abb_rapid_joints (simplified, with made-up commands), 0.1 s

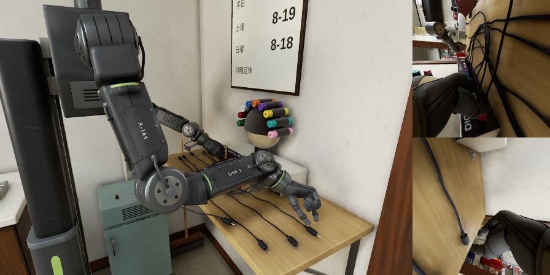R joints 6 15 -9 88 -29 -59 6, 536 -352 41, 0 -68 -73, 100 1 0, 10, tips 13 24 105, 13 56 106, 5 36 62, -8 34 55, -17 33 50. L joints 36 44 -72 89 59 -15 -66, 545 143 35, 67 -2 -74, 1 100 -1, 3, tips 14 -28 105, 13 -50 106, 6 -37 56, -8 -35 49, -18 -34 45. Torso joints 881. Base. Camera 43 -704 444, 43 86 -29, 89 -45 -2
T_ROB_R: MoveAbsJ [6.2,15.4,-8.6,87.9,-29.4,-58.7,5.8], v10, fine, tool0;
T_ROB_R: g_MoveTo 9.5;
T_ROB_R: Set_thumb [12.7,23.7,104.8];
T_ROB_R: Set_index [13.0,55.5,105.9];
T_ROB_R: Set_middle [5.0,36.1,61.9];
T_ROB_R: Set_ring [-8.3,33.6,55.1];
T_ROB_R: Set_little [-17.5,32.9,49.6];
T_ROB_L: MoveAbsJ [36.1,43.8,-71.7,88.8,59.2,-14.7,-65.8], v10, fine, tool0;
T_ROB_L: g_MoveTo 2.8;
T_ROB_L: Set_thumb [13.6,-28.4,104.8];
T_ROB_L: Set_index [13.0,-50.1,105.6];
T_ROB_L: Set_middle [5.8,-37.5,55.9];
T_ROB_L: Set_ring [-8.3,-34.8,49.4];
T_ROB_L: Set_little [-17.8,-34.0,44.7];
Set_torso [881.0];
Set_base [0.0,0.0,0.0];

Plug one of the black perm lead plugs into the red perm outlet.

T_ROB_R: MoveAbsJ [6.3,14.8,-8.9,85.2,-31.0,-56.8,7.6], v150, fine, tool0;
T_ROB_R: Set_thumb [12.6,23.8,104.8];
T_ROB_R: Set_index [12.9,55.3,105.9];
T_ROB_R: Set_middle [5.1,36.0,62.2];
T_ROB_R: Set_little [-18.1,32.3,49.8];
T_ROB_L: MoveAbsJ [36.6,43.7,-71.7,88.8,59.2,-15.0,-65.6], v20, fine, tool0;
T_ROB_L: g_MoveTo 0.0;
T_ROB_L: Set_thumb [14.0,-34.1,103.4];
T_ROB_L: Set_index [14.3,-44.8,104.5];
T_ROB_L: Set_middle [5.8,-37.5,56.1];
T_ROB_L: Set_ring [-8.4,-34.7,49.4];
T_ROB_L: Set_little [-17.5,-34.0,44.8];
Set_base [0.2,0.1,0.0];
